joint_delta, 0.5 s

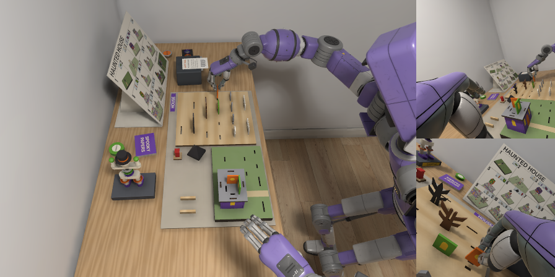R joints 123 70 -81 81 84 -56 7, 626 -424 86, 9 0 -100, 99 9 9, 0, tips 15 40 124, 23 54 125, 7 54 125, -10 41 57. L joints 113 83 -59 105 134 -53 -19, 498 248 230, 12 -56 -82, -70 53 -47, 96, tips 15 12 123, 21 -106 124, 4 -106 125, -13 -107 122. Torso joints 313. Base. Camera 629 485 887, 2 -62 -78, -100 -4 0

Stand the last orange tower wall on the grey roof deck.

R576399515466586416394500t502512496i498493497m499495497r499502498 L499500500500500501499500 B500500500
